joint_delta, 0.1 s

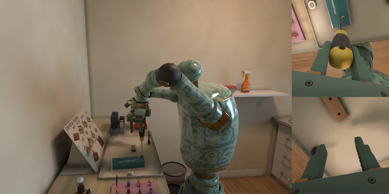R joints 101 49 -94 121 121 -104 34, 429 -194 114, 0 0 -100, 94 -33 0, 48. L joints 144 17 -120 113 148 -76 75, 402 55 229, 0 0 -100, -39 -92 0, 32. Torso joints 267. Base. Camera 473 1008 605, -9 -98 -20, -100 9 0

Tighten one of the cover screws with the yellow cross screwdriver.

R499500500501499500500500 L507498495505500512785493
